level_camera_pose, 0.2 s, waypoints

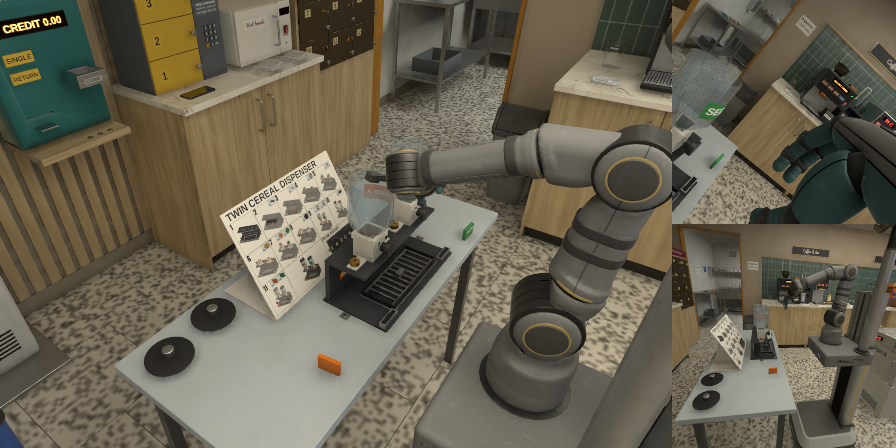R 184 505 819, 13 93 35, 58 -35 73, 34, tips 13 16 104, 18 63 105, 4 63 105. Base. Camera 887, -1 57 82, 100 1 0
R546626455513593535558465573034t500500500i500500500m500500500 B500500500

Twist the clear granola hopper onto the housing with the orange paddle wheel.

R541626461507593536542464583025t500505500i500496500m500495500
